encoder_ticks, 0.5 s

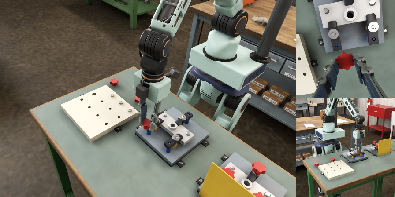R joints 3 31 13 104 -10 46 -169, 511 62 988, 0 0 -100, -7 100 0, 34. Torso joints 424. Base. Camera 907 434 1543, -55 -53 -65, -73 68 7
2079,2406,2196,3231,1937,2569,125,34,424,0,0,2048

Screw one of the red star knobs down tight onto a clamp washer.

2507,2529,2759,3303,1532,2699,80,0,424,0,0,2048
